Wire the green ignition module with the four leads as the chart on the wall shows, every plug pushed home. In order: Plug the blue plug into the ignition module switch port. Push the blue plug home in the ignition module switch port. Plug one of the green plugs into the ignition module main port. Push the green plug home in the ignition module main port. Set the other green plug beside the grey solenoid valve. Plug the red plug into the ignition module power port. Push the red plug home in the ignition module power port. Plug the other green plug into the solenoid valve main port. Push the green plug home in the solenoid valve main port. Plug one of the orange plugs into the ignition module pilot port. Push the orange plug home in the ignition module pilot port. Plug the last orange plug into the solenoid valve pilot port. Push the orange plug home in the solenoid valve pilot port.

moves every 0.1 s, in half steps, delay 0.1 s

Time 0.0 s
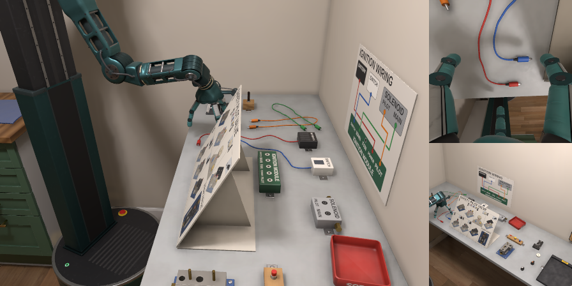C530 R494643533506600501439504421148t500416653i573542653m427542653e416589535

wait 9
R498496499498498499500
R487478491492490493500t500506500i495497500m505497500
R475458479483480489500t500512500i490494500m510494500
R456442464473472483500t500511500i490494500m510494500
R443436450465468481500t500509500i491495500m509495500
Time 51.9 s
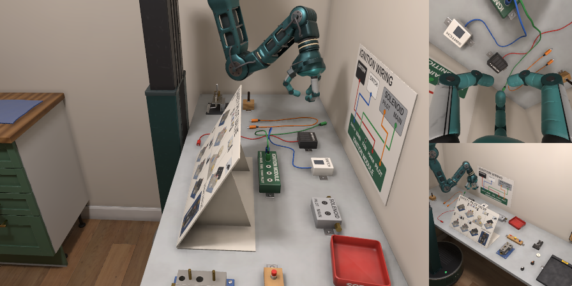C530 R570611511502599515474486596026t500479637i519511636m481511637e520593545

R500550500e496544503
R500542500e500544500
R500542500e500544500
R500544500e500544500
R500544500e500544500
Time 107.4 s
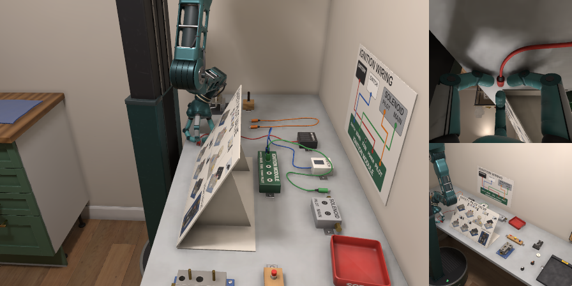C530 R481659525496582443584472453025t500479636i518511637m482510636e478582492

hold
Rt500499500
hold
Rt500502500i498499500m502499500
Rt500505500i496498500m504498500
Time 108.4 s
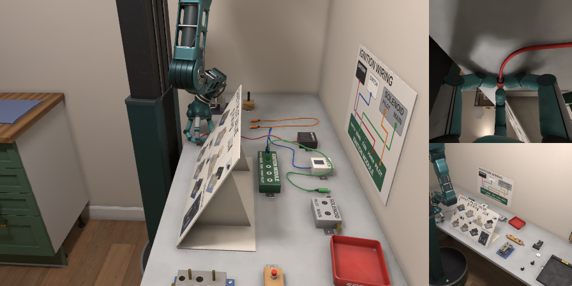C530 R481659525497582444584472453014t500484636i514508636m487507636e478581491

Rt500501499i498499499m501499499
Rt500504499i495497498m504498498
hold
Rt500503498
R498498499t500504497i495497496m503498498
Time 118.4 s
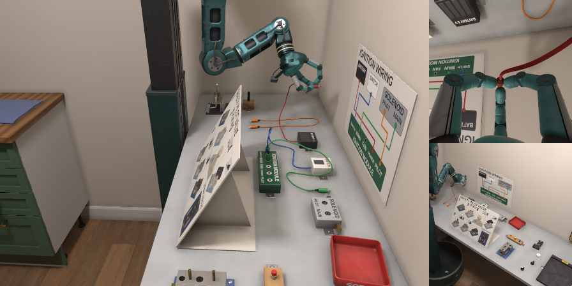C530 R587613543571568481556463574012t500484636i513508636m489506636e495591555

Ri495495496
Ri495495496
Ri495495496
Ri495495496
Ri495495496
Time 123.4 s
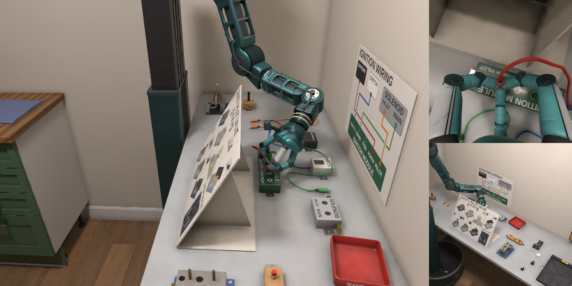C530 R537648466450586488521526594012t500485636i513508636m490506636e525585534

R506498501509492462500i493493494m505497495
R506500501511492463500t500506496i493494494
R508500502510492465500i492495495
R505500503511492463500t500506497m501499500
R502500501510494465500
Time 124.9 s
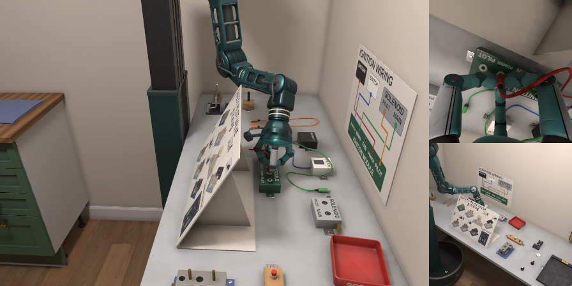C530 R540648467493600497518504598009t500485636i514508636m494504633e512589542

R502512501t500513491i482490487m510494492
R502514501
hold
hold
R502508501
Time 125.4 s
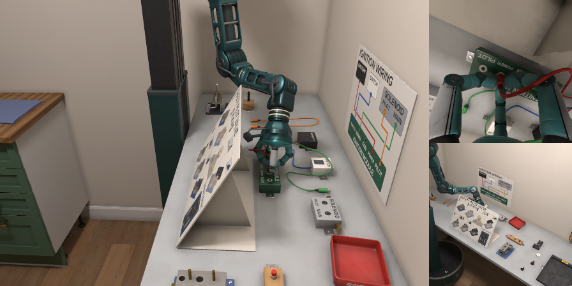C530 R540649467493600497518504598009t500485636i514508636m494504632e512589541

R500504500t500510494i486492491m506497496
R500502500t500503498i495497497m498501501
R498502499t500498500i501500500m492505504
R496500498i502501500m490506504
R493500496t500497500
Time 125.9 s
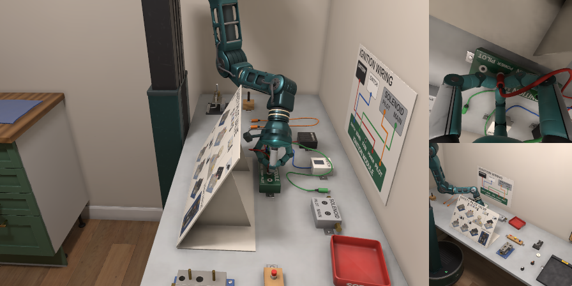C530 R539649467493600498518503598013t500484636i514508636m490506634e512589542

R492498498m497502501
R492498498t500499500
Rt500501500
hold
hold
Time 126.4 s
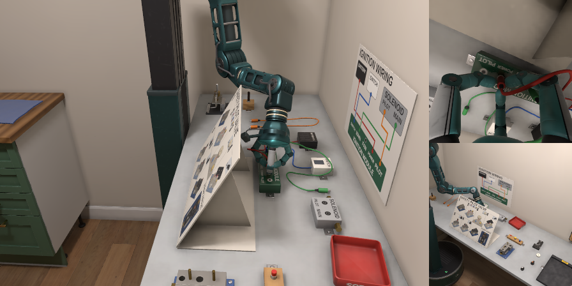C530 R538649466493600498518503598019t500482636i515509636m485509636e511590542

R496500498t500505500i496498500m504498500
R494500499
Rt500504500i496498500m504498500
Rt500499500i501500500m504498500
R502502501m504498500
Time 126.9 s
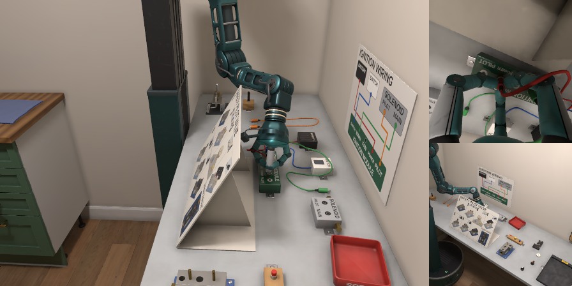C530 R537648466493600498518503598012t500486637i513508637m488507636e511590542

Rt500503498i494497496m504498497
R504504500t500510494i487492491m510494491
R504506500t500513492i483490487m514492487
R502508501
R500514500t500513491i482490486m516491486
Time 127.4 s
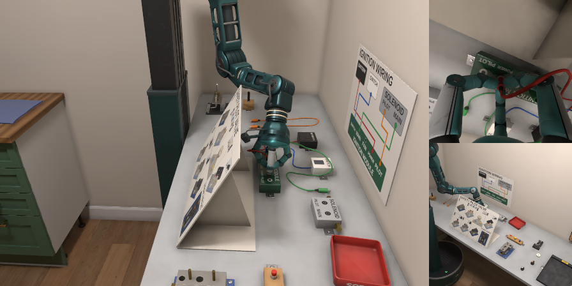C530 R538649466493600498518503598009t500487635i512507636m490506636e511589542

R500518500t500514490i480489484m518490484
R500522500t500516489i478488482m519489482
R500522500
R500518500
hold
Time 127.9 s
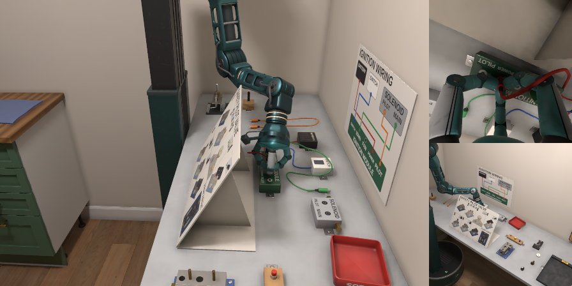C530 R538650466493600497518504598009t500488635i512507635m490506635e511589541

hold
R500510500
R501504498
R501500498
R501498498
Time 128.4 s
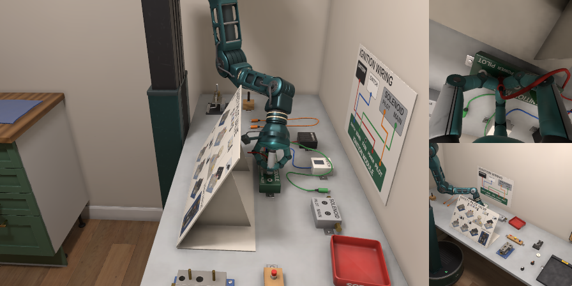C530 R538650466493600498518503598009t500488635i512507636m490506635e512589541

hold
hold
R500500500t500514489i480488483m518490483
R500502500t500505495i490494492m508495492
Rt500495500i502501499m496502499
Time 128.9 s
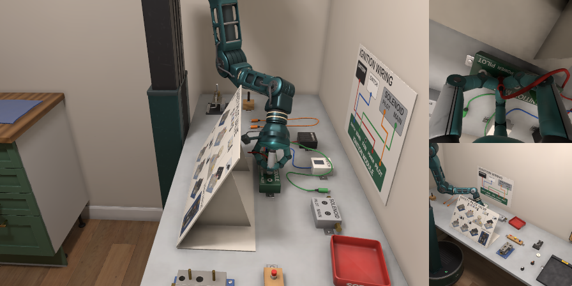C530 R538650466493600498518503598009t500488636i512507636m490506636e511589541

R500500500t500491502i506504501m492505501
R501492498t500491502i507504501m490506502
R500482500i507504501m493504502
R500462500t500499499m498501500
R499442502
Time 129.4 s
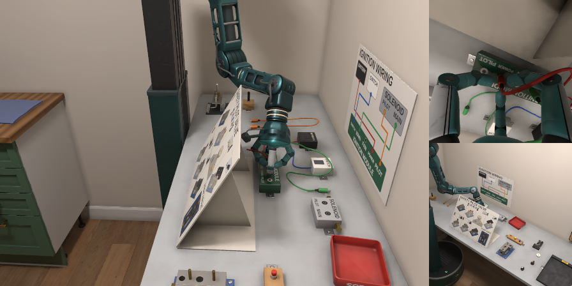C530 R538648466493600498518503598028t500478637i519511636m481511637e511589541

R500422500t500501500i500500501
R500418500i499499500
R500442500i498499500
hold
hold
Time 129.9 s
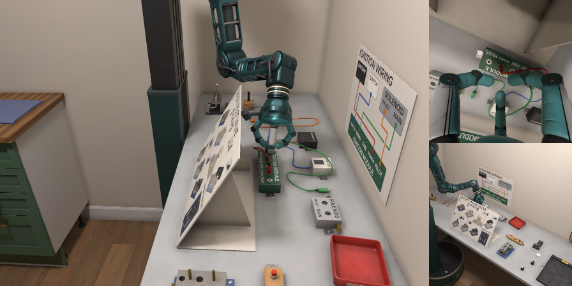C530 R538631466494600498518504598027t500479637i519511637m482511636e512589540

hold
hold
R530486487493502492500
R560472474489502483500
R584468468485504473500
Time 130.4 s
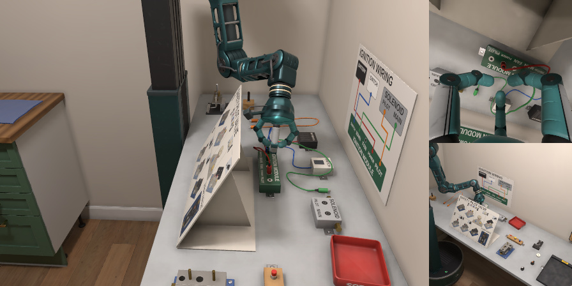C530 R542630464497600495519506598026t500479637i519511637m482511636e513589540

R592476473486508472500
R591492484488514468500
R583510495490518467500
R566532504497520469500
R550544509502524471500
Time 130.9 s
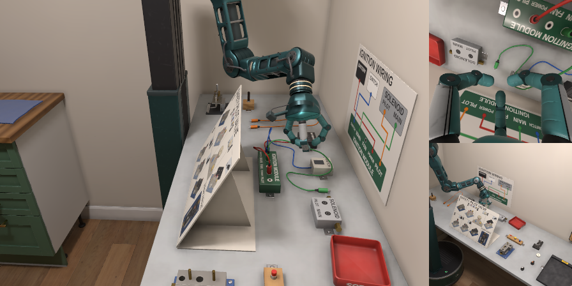C530 R565627460522596483532509594026t500479637i519511637m482511636e518588536

R534550505508526473500
R523546496510526474500
R515536485513524473500
R510526478514524474500
R506520472515524476500
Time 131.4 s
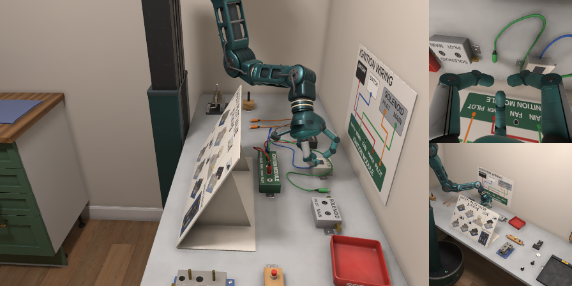C530 R573638459541590484552491585026t500479637i519511637m482511636e518587536

R504518468514522478500
R502524471512516482500
R499530477509512487500
R498522487504506493500
hold
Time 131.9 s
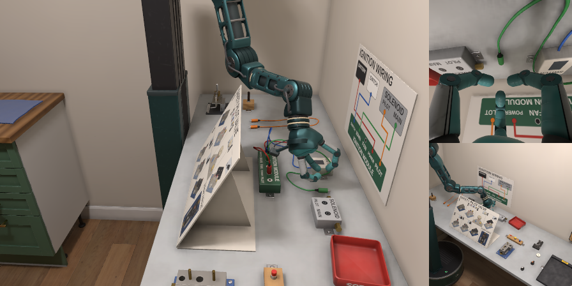C530 R574645452552584487562473574026t500479637i519511637m482511636e520585529

R500500500500500500500
hold
hold
hold
hold
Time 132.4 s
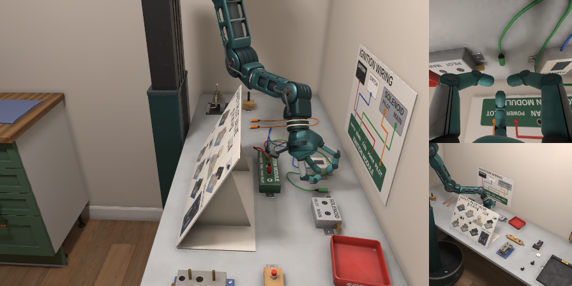C530 R574645451553584487562473574026t500479637i519511637m482511636e520585528

Re499510502
Re499518502
R501498503e499524502
Re499526502
Re500532500
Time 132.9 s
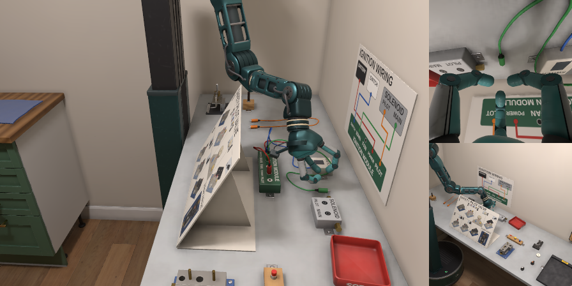C530 R574645452553584487562473574026t500479637i519511637m482511636e520588529

Re501536498
Re501540498
Re502540496
Re503540495
Re503540495
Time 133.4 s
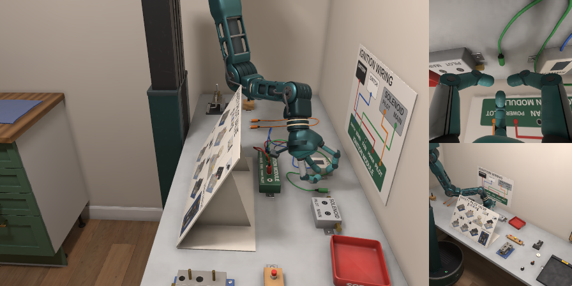C530 R574645452553584486562473574026t500479637i519511637m482511636e520597529

Re504540493
Re505540491
Re505540491
Re506538489
Re506534489
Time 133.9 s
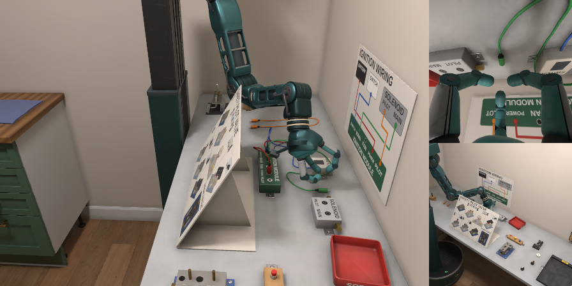C530 R574645452553584487562473574026t500479637i519511637m482511636e521608527

Re505528491
R500502500e504522493
Re503518495
hold
hold
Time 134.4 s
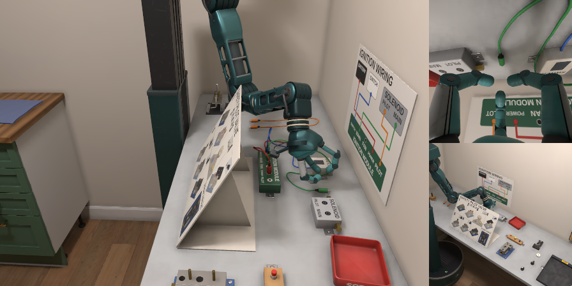C530 R574645452553584487562473574026t500479637i519511637m482511636e522615525

hold
hold
R504520500
R510540499
R513550498
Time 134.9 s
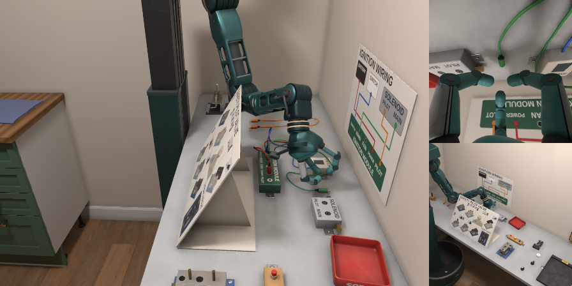C530 R574647452553584487562473574026t500479637i519511637m482511636e522615525

R513548498
R509544500
R504538500
R500528500501502498500
R500518500
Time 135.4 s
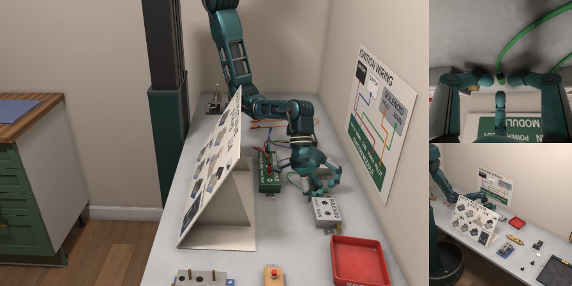C530 R577658451553584487562473574026t500479637i519511637m482511636e522616527

hold
hold
hold
Rt500504500i496498500m504498500
hold
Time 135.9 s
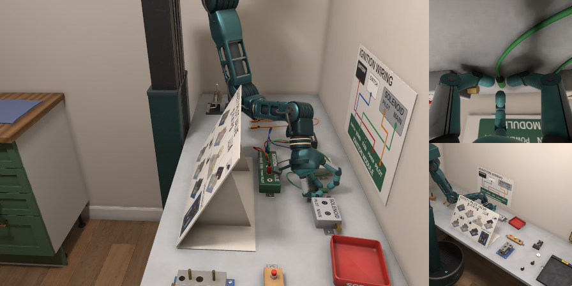C530 R577659451553584487562472573025t500480636i518511636m482511636e522616527

Rt500504500i496498500m504498500
Rt500504500i496498500m504498500
Ri496498500m504498500
Rt500499500i500500501m501500500
Rt500500499i498499498m502499498
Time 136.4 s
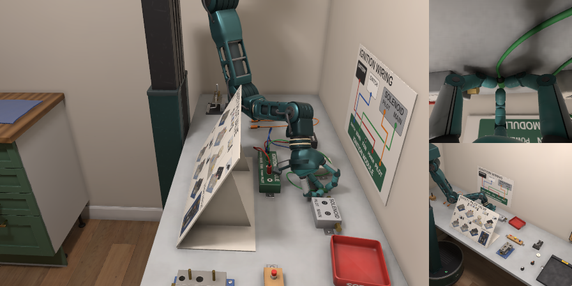C530 R576659451553584487562472573014t500485637i514508637m487508636e522616527

Rt500502498i496498497m504498498
Rm503498498
Rt500503498i495497497m503498499
Rt500503498
Rt500504498
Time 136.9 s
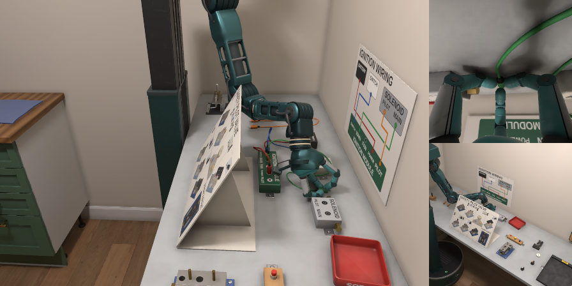C530 R577659451553584487562472573013t500485636i514508636m489507634e522616527

Ri494496496m503498500
Rt500505497i493495495m503498499
Ri493495495
hold
R500504500
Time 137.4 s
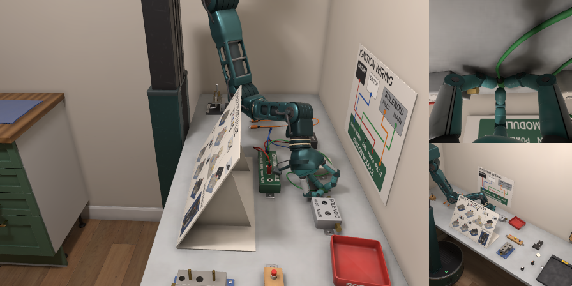C530 R577659451554583487562472573012t500485636i514508636m489506634e522616527

R500498500i493495495m502499500
R500490500
R500478500t500504497i494495495m499500502
R500462500t500503498i495495496m498501503
R500450500i495495496m498501502
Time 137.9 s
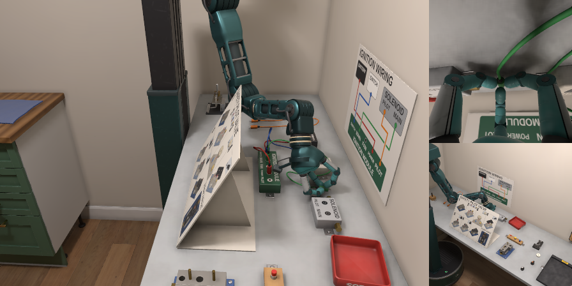C530 R576656451553584487562472573011t500485636i514508636m490506634e522616527

R500438500i495495496
R501430498i495495496
R501440498i495495496
R500470500i495495495
Ri495495495
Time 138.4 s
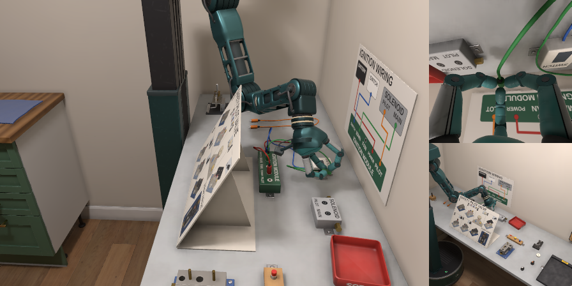C530 R576641451553584487562472573012t500485636i514508636m489506636e524614523

Ri495495495
Ri495495495
R505490491495494504500i495495495
R515472476487486511500i495495495
R523454462478478520500i495495495
